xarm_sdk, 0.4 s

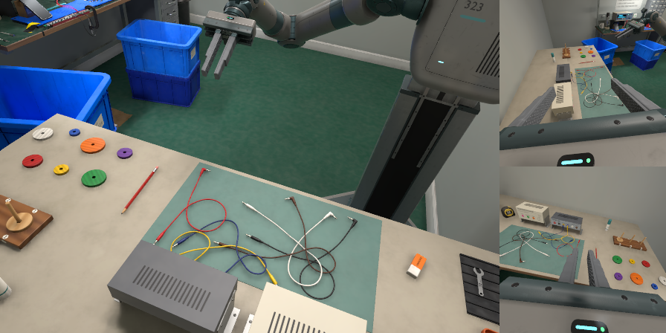R 395 -561 249, 88 15 -45, 18 -98 3, 22. L 690 47 343, -3 -91 -42, -99 -2 11, 128. Camera 1031 -165 629, -68 -29 -68, -45 89 8
right.set_servo_cartesian([395.4, -561.4, 248.5, 176.0, -63.3, 14.0])
right.set_gripper_position(143)
left.set_servo_cartesian([689.6, 46.8, 343.0, 165.6, -64.0, -75.7])
left.set_gripper_position(850)

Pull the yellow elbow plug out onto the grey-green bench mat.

right.set_servo_cartesian([483.3, -517.0, 202.5, 177.4, -61.3, 11.4])
left.set_servo_cartesian([689.3, 46.7, 343.2, 165.7, -64.1, -75.8])
